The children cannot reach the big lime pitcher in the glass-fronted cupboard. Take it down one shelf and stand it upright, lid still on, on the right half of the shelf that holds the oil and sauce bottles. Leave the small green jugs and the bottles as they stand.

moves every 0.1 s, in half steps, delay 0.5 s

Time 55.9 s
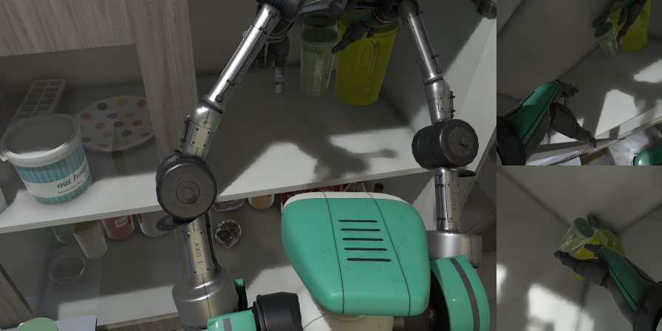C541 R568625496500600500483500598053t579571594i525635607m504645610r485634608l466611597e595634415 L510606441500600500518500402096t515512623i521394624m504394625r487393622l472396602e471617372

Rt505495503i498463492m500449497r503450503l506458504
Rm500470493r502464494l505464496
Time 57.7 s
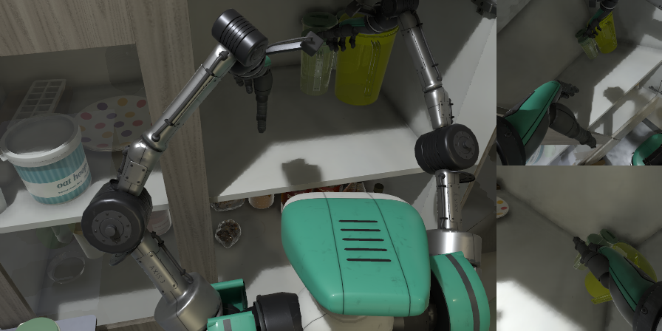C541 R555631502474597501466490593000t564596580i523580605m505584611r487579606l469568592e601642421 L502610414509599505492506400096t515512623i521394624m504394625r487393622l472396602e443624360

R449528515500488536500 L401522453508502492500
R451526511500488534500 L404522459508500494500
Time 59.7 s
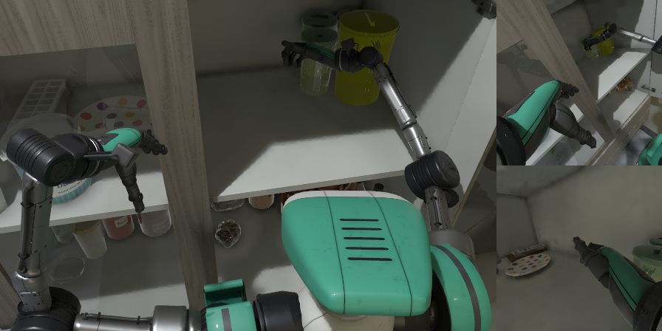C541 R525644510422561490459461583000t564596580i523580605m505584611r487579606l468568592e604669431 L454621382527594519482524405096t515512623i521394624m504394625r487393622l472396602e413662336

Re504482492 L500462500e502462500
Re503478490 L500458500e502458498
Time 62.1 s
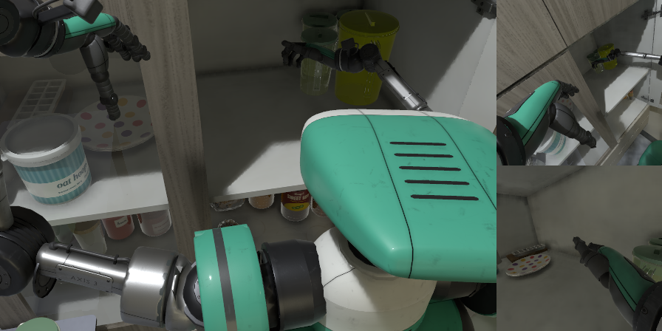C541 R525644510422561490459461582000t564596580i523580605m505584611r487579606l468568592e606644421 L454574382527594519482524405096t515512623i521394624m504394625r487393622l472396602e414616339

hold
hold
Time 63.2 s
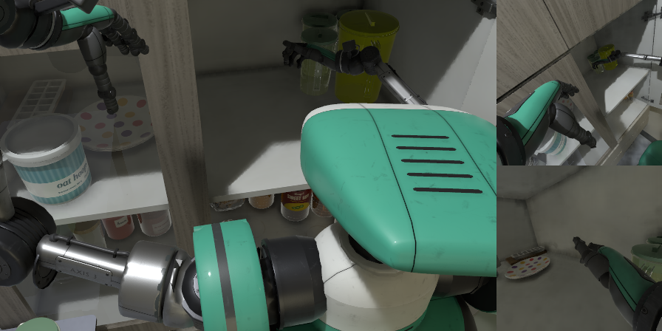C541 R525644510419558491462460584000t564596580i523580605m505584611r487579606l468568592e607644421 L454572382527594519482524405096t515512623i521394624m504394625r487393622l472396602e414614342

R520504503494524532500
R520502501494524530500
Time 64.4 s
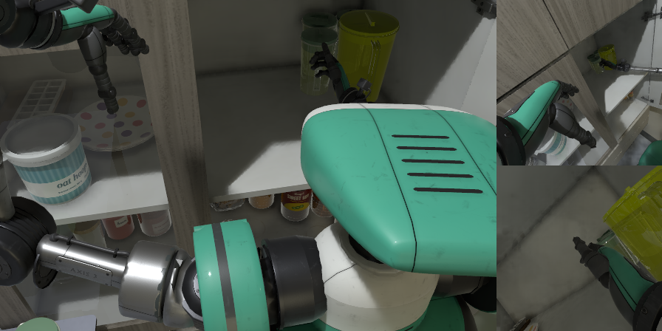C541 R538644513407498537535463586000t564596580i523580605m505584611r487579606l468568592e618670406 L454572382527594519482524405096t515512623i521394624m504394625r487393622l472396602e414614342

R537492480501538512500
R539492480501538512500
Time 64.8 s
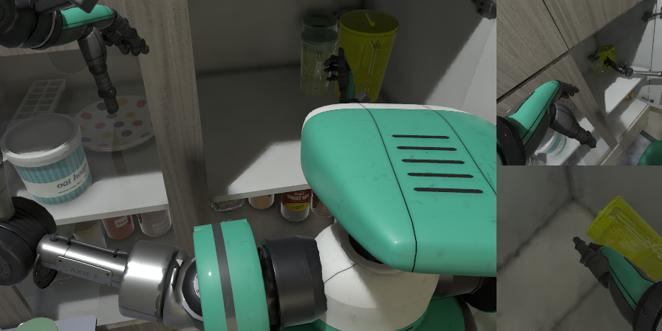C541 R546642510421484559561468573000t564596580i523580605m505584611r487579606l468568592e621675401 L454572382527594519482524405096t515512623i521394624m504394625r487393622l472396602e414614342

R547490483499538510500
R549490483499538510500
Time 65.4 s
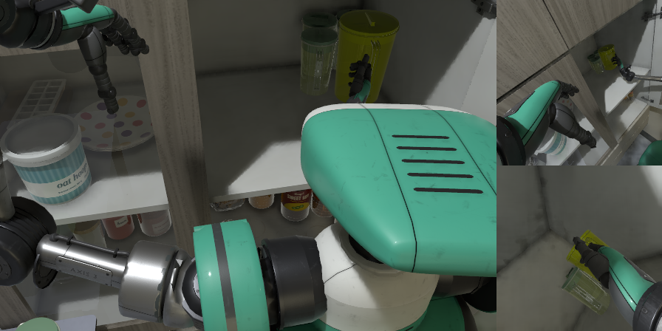C541 R560640504454477585588479542000t564596580i523580605m505584611r487579606l468568592e616681397 L454572382527594519482524405096t515512623i521394624m504394625r487393622l472396602e414614342

R547490487501534510500
R537490490500526508500
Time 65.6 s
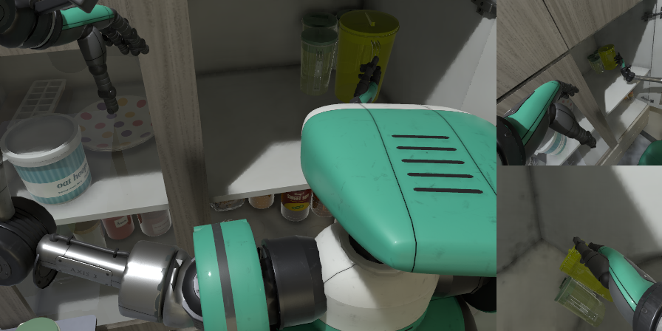C541 R566639502467476591594482530000t564596580i523580605m505584611r487579606l468568592e614683396 L454572382527594519482524405096t515512623i521394624m504394625r487393622l472396602e414614342

R526494493500518504500
R512496497500510502500
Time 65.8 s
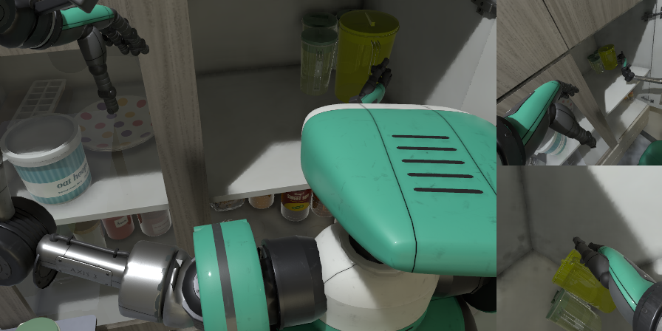C541 R573638501481475595598486516000t564596580i523580605m505584611r487579606l468568592e611684396 L454572382527594519482524405096t515512623i521394624m504394625r487393622l472396602e414614342

R504498500
hold
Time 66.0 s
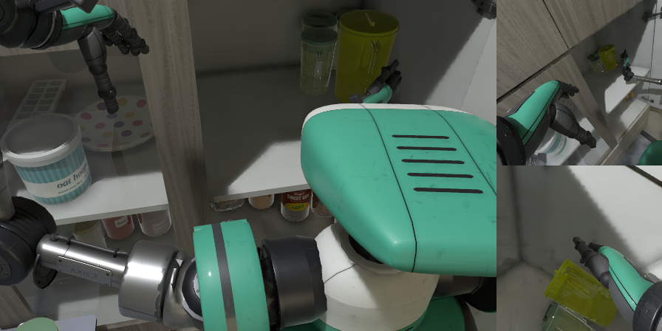C541 R579637499494474596599489503000t564596580i523580605m505584611r487579606l468568592e609685396 L454572382527594519482524405096t515512623i521394624m504394625r487393622l472396602e414614342

hold
R502502506i500489493m500487493r500487493l501491494
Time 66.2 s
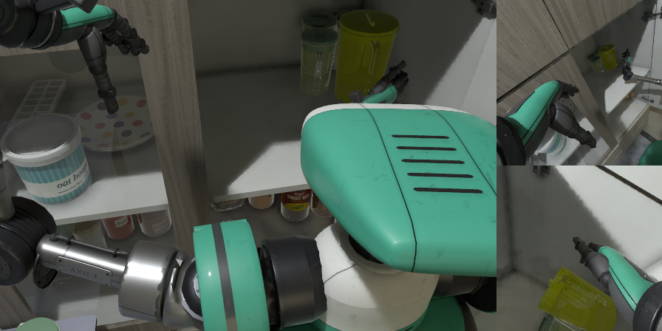C541 R582636498503474597600492495000t564596580i523580605m505584611r487579606l468568592e606685396 L454572382527594519482524405096t515512623i521394624m504394625r487393622l472396602e414614342

R509508518500502498500i499487492m500486492r500486492l501490493
R516514533500504498500i500491495m500490494r500491494l501493495
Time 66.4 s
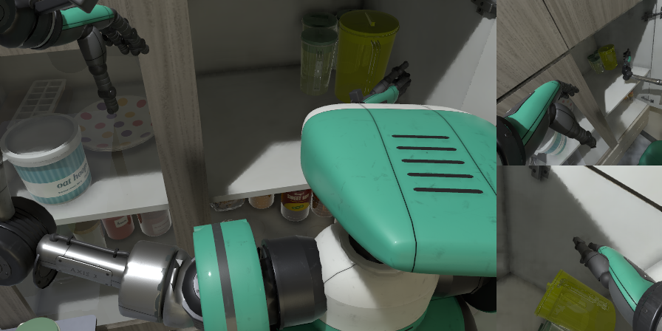C541 R583636498506474596599492492000t564596580i523580605m505584611r487579606l468568592e606685397 L454572382527594519482524405096t515512623i521394624m504394625r487393622l472396602e414614342

R521520549502508496500i500497498m500497498r500497498
R522522563502514494500t499500500i500497498m500497498r501497498l500498498
R514520575502516492500m500496497r501497498l500498498
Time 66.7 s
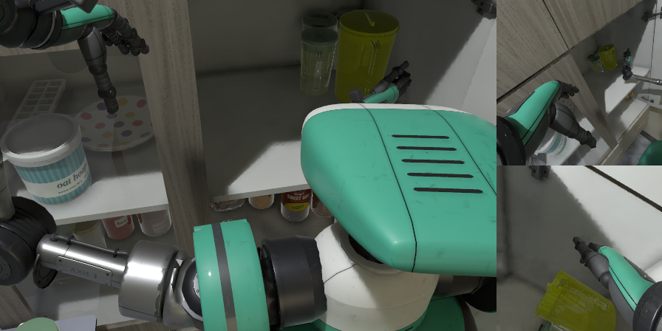C541 R584636498506474596599492492000t564596580i523580605m505584611r487579606l468568592e605685397 L454572382527594519482524405096t515512623i521394624m504394625r487393622l472396602e414614342

R505514580500514494500t500499500m500497498
R496506572
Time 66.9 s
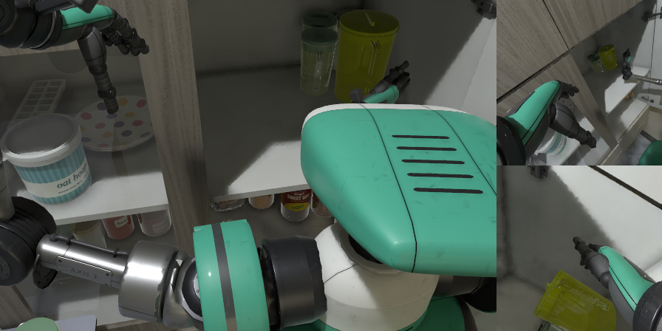C541 R584637500506474596599492491000t564596580i523571599m505573605r487568600l469561586e605684397 L454572382527594519482524405096t515512623i521394624m504394625r487393622l472396602e414614342

R491502561t501500500
R489500547500502500500
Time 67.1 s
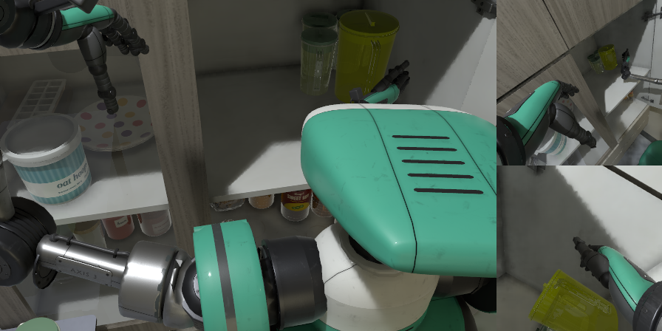C541 R587639504509474596599491489000t564596580i523568598m505571604r487566598l470559585e604683399 L454572382527594519482524405096t515512623i521394624m504394625r487393622l472396602e414614342

R486502537
R488500529498500500500
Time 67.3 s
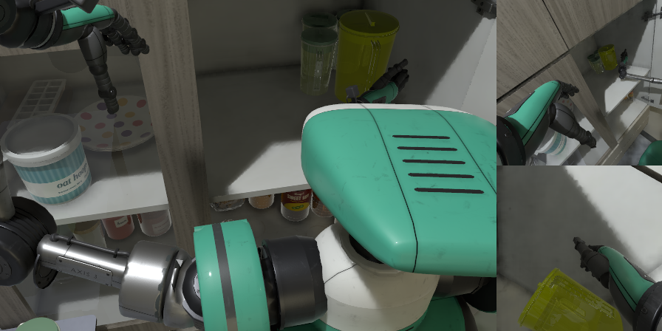C541 R589641512514472595598488483000t563596580i523566596m505568602r488563597l470557583e600679404 L454572382527594519482524405096t515512623i521394624m504394625r487393622l472396602e414614342

R489500523
R489498517
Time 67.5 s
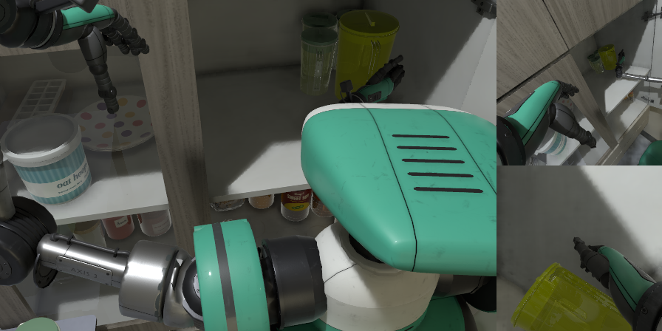C541 R589642520516472595597487479000t564595580i523565596m505567601r488563596l470557583e595673409 L454572383527594519482524405096t515512623i521394624m504394625r487393622l472396602e414614342

R489498511
R492500502
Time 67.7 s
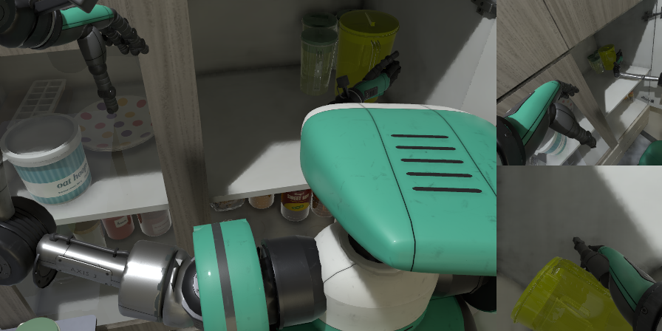C541 R588642526517472594597487479000t565596580i523565596m505567601r488563596l470557583e591668412 L454572383527594519482524405096t515512623i521394624m504394625r487393622l472396602e414614342

R496500498i500493491m500492490r500492491l501494492
Ri500492490m500491489r500492490l501494491
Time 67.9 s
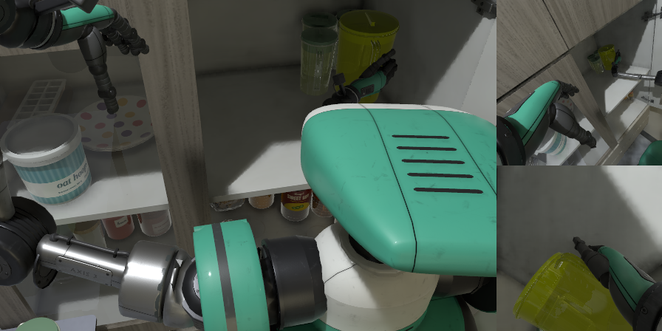C541 R587642529517472594597487478000t564596580i523565596m505567601r488563596l470557583e587664414 L454572382527594519482524405096t515512623i521394624m504394625r487393622l472396602e414614342

Ri500493490m500492489r500492489l500494491
Ri500494490m500493489r500494489l500496491
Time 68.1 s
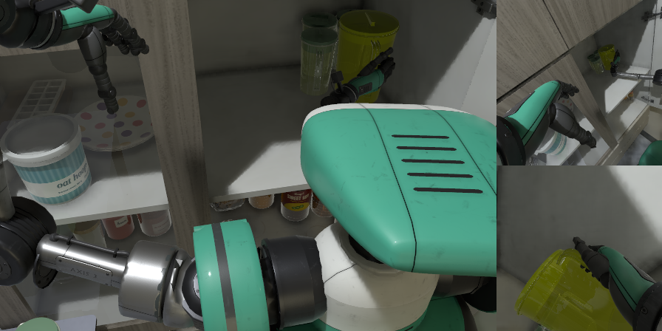C541 R586642531517472595597487479000t564596580i523565596m505567601r488563596l470557583e585662415 L454572382527594519482524405096t515512623i521394624m504394625r487393622l472396602e414614342

Ri500494490m500493488r500494489l500496491
R500500498i500494489m500493488r500494488l500496491
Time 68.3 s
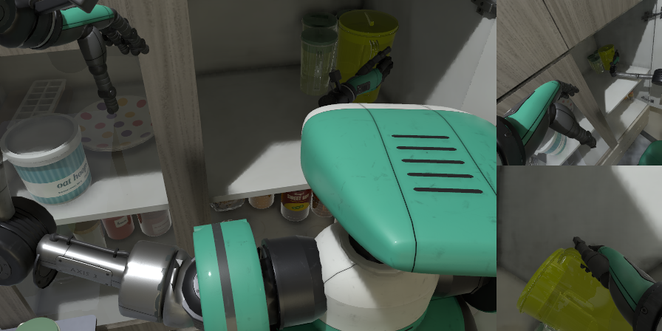C541 R585642531517472595597487479000t564596580i523565596m505567601r488563596l470557583e584661416 L454572382527594519482524405096t515512623i521394624m504394625r487393622l472396602e414614342

Ri500495491m500494488r500495488l500496491
Ri500500501m500500501r500500501l500500501
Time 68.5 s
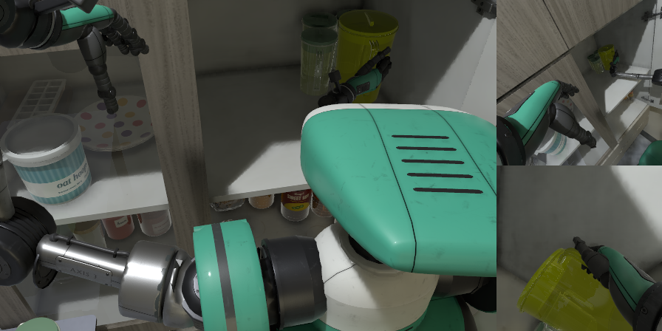C541 R584642531517473595597487479000t564596580i523559589m505560593r488556589l471552576e584661416 L454572382527594519482524405096t515512623i521394624m504394625r487393622l472396602e414614342

Ri500500499m500501500r500501500l500500501
Ri500500499m500500499r500500499l501500500
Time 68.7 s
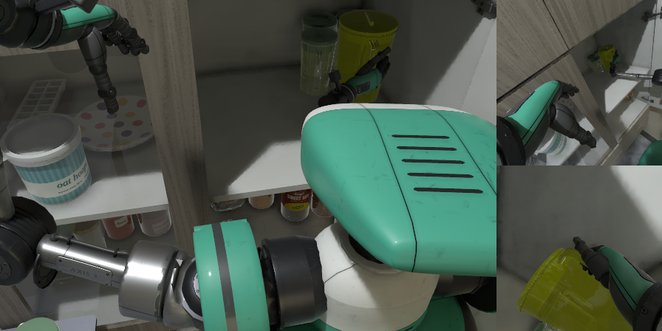C541 R584642531517473595597487479000t564596580i522556583m505556587r488553582l471549571e584661416 L454572382527594519482524405096t515512623i521394624m504394625r487393622l472396602e414614342

Ri500500498m500500498r500500499l500500499
Ri500500498m500500498r500500498
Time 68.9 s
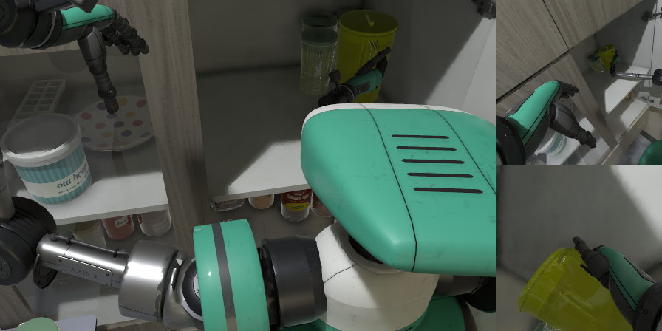C541 R584642531517473595597487479000t564596580i522552576m505552578r488549575l471547565e584661415 L454572382527594519482524405096t515512623i521394624m504394625r487393622l472396602e414614342

Ri500500498m500500498l500500499
Ri500499497m500500497r500500498
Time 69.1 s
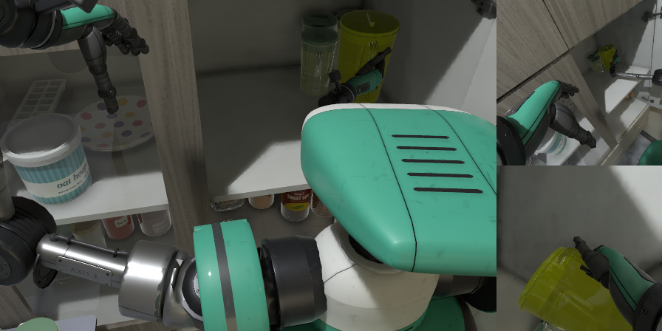C541 R584642531517472595597487479000t564597579i522549574m505549573r488546570l471545562e584661415 L454572382527594519482524405096t515512623i521394624m504394625r487393622l472396602e414614342

Rm500500497r500500498
Rm500500497r500500498l500500499
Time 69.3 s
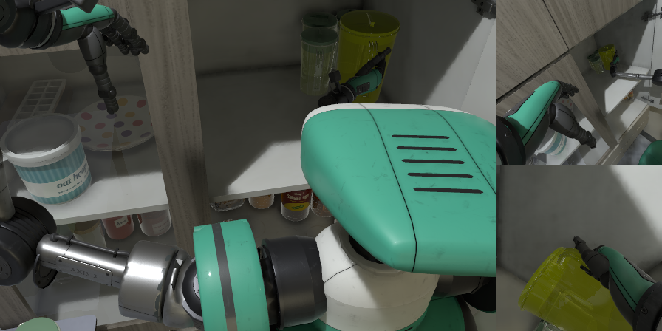C541 R584642531517473595597487479000t564597579i522550575m505550575r488548571l471545563e584661415 L454572382527594519482524405096t515512623i521394624m504394625r487393622l472396602e414614342

Ri500499497m500500497r500500498
Rm500500497r500500498l500500499
R500498500502498502500m500500497r500500498
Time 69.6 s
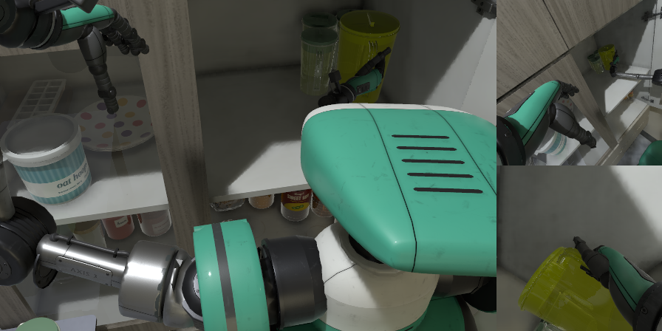C541 R584642531517473595597487479000t564597579i522550574m505550573r488548569l471545563e584661415 L454572382527594519482524405096t515512623i521394624m504394625r487393622l472396602e414614342

R500498498506498504500i500499497r500500498l500500499
R500496494506498504500m500500497r500500498
R499494488504498504500i500500497r500500498
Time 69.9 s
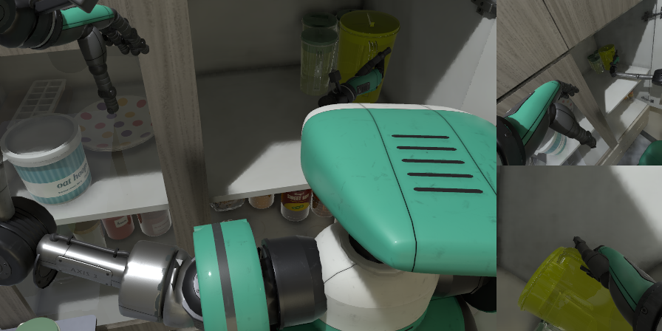C541 R584642531517472595597487479000t564597579i522549573m505550570r488548568l471545561e584661415 L454572383527594519482524405096t515512623i521394624m504394625r487393622l472396602e414614342

R503492480504498504500i500500497m500500497r500500498l500500499
R505490474r500500498
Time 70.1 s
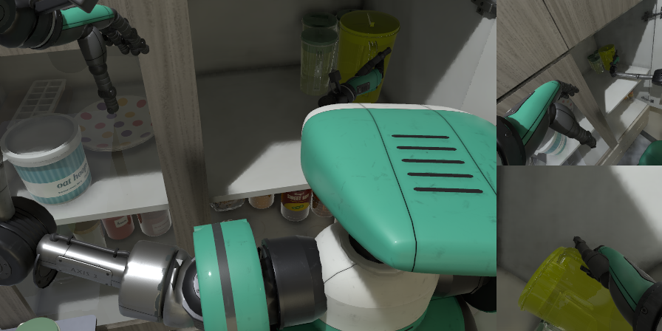C541 R584642531517472595597487479000t564597579i522548572m505550569r488548566l471545561e584661415 L454572383527594519482524405096t515512623i521394624m504394625r487393622l472396602e414614342

R506484466i500500497m500500497r500500498
R510480459r500500498l500500499
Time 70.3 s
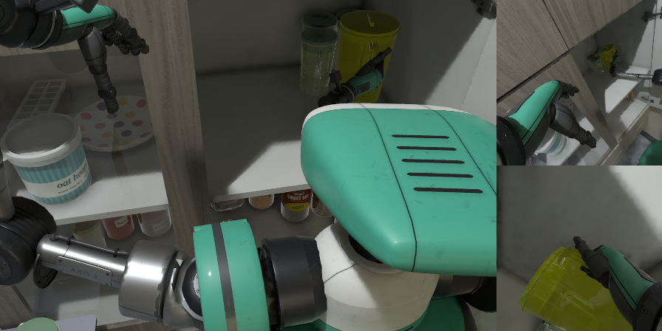C541 R585642531517470594597488479000t564597579i522548572m505550568r488548565l471545560e584661416 L454572382527594519482524405096t515512623i521394624m504394625r487393622l472396602e414614342

R511478451i500500497m500500497r500500498
R511478447
